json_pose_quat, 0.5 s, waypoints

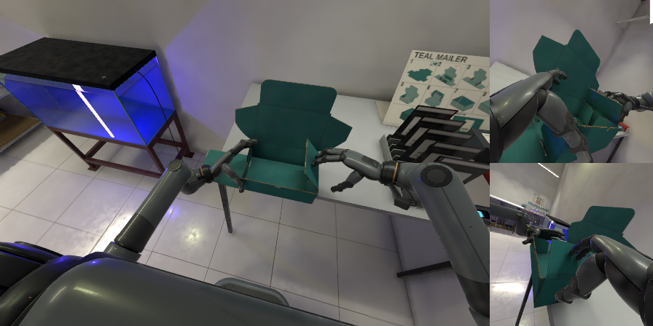R 486 -148 896, 1 55 -83, 52 71 48, 79, tips 17 -2 124, 28 93 124, 6 95 124, -17 95 121. L 488 80 866, -1 -99 -13, -91 6 -40, 96, tips 17 37 106, 32 -130 107, 6 -131 108, -20 -130 104. Base. Camera 120 16 1369, 59 14 -79, 23 -97 0
{"right": {"position": [0.486, -0.148, 0.896], "rotation": [0.075, -0.262, -0.920, -0.280], "gripper": 0.079, "thumb": [0.017, -0.002, 0.124], "index": [0.028, 0.093, 0.124], "middle": [0.006, 0.095, 0.124], "ring": [-0.017, 0.095, 0.121]}, "left": {"position": [0.488, 0.080, 0.866], "rotation": [0.360, 0.408, -0.633, 0.551], "gripper": 0.096, "thumb": [0.017, 0.037, 0.106], "index": [0.032, -0.130, 0.107], "middle": [0.006, -0.131, 0.108], "ring": [-0.020, -0.130, 0.104]}, "base": [0.000, 0.000, 0.000]}

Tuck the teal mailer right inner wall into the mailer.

{"right": {"position": [0.504, -0.124, 0.877], "rotation": [0.006, -0.113, -0.973, -0.201], "gripper": 0.069, "thumb": [0.017, 0.008, 0.124], "index": [0.027, 0.089, 0.125], "middle": [0.006, 0.090, 0.125], "ring": [-0.017, 0.090, 0.121]}, "left": {"position": [0.490, 0.081, 0.860], "rotation": [0.371, 0.423, -0.621, 0.546], "thumb": [0.017, 0.036, 0.106], "index": [0.032, -0.129, 0.107], "middle": [0.006, -0.130, 0.108], "ring": [-0.021, -0.128, 0.106]}, "base": [0.000, 0.000, 0.001]}
